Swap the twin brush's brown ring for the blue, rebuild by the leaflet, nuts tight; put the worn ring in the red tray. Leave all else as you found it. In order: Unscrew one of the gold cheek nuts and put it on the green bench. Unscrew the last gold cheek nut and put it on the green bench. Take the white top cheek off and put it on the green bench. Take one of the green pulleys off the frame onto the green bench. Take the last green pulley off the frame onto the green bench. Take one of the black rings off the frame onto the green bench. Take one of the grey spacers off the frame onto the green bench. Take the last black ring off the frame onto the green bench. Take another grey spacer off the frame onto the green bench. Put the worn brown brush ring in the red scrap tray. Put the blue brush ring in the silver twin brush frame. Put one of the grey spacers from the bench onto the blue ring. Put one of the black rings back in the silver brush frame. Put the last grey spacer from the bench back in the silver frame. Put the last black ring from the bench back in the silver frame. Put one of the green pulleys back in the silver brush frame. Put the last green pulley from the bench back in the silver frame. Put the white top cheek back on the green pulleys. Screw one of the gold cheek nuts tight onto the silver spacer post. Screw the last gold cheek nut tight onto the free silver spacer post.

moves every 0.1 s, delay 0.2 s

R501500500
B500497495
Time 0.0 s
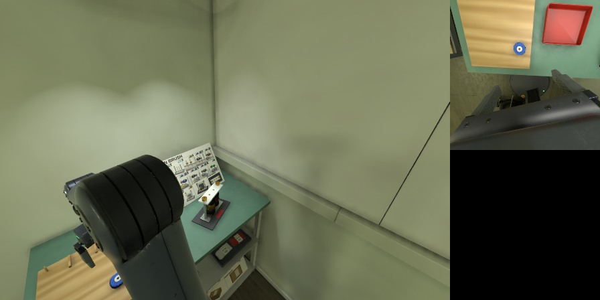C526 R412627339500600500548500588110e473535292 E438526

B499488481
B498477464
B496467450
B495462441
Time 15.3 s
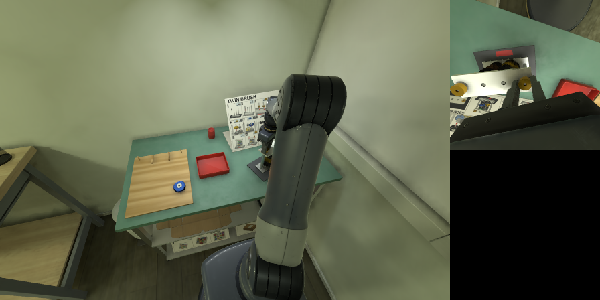C546 R548643387500600500445500417025e536540316 E484546

R499499499500443500500
R499499499500442501500
R499499498500442501500
R499499498500443501500
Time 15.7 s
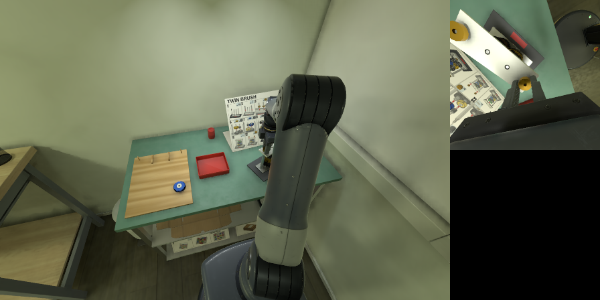C546 R548643387500600500527500404025e535540316 E484546

R499499498500444500500
R499499498500443500500
R500499498500442501500
R500499498500442501500
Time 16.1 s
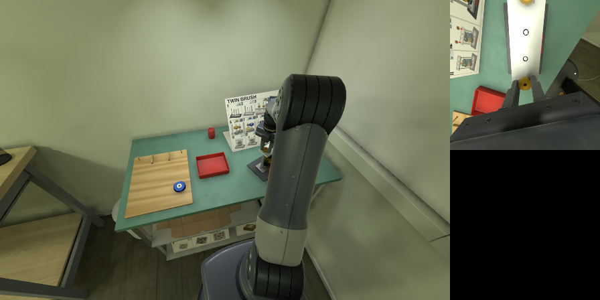C546 R548643387500600500591500458025e535540316 E484546

R500499498500442500500
R500499498500442500500
R500499498500444500500
R500499498500443500500
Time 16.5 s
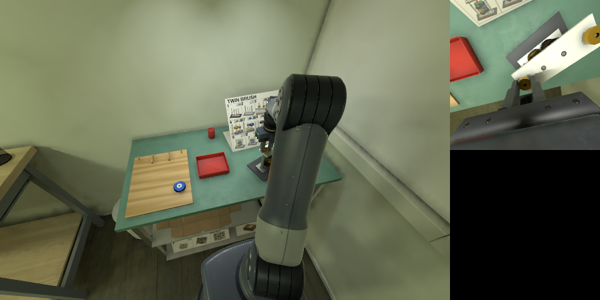C546 R548643387500600501590500543025e535540316 E484546

R500499498500442500500
R500499498500443500500
R500499498500442500500
R500499498500442500500
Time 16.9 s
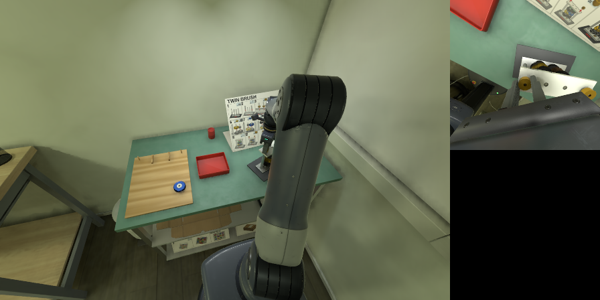C546 R548643387500600501525499597025e535540316 E484546

R500499498500443500500
R500499499500443500500
R500499499500444500500
R500499499500455500500
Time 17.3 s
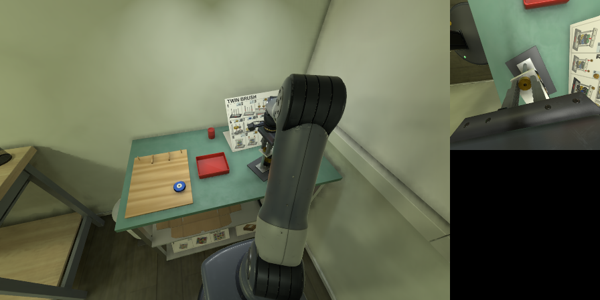C546 R548643387500600500442500581025e535540316 E484546

R500499499500468500500
R500499499500482500500
hold
hold
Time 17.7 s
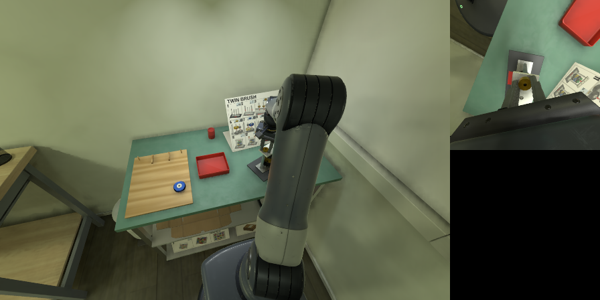C546 R548643387500600500409500542025e535540316 E484546

R500499499500500500515
R500499499500500500509
hold
hold
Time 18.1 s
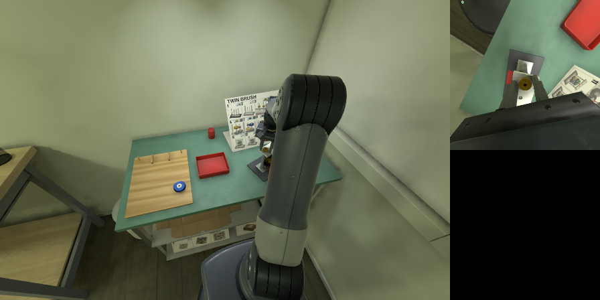C546 R548643387500600500409500542034e535540316 E484546

R500499499500502500500
R500499499500512500500
R501500499500525500500
R501500500500540500500
R500500500500552500500
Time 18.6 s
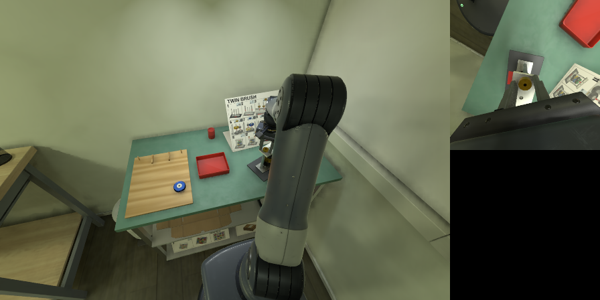C546 R548642387500600500415500553034e535540316 E484546

R500499499500557500500
R500499499500556500500
R500499499500557500500
R500500500500557500500
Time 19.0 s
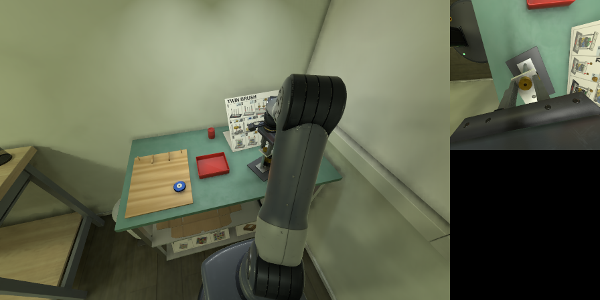C546 R548642387500600500477500597034e535540316 E484546

R500500500500557500500
R500500499499558500500
R500499499499556500500
R500499499500557500500
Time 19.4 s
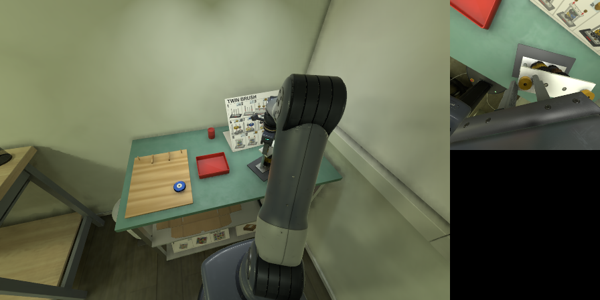C546 R548643387500600500560500580034e536540316 E484546

R500499499500558500500
R501499499500558500500
R501500500500557499500
R500500500500558499500
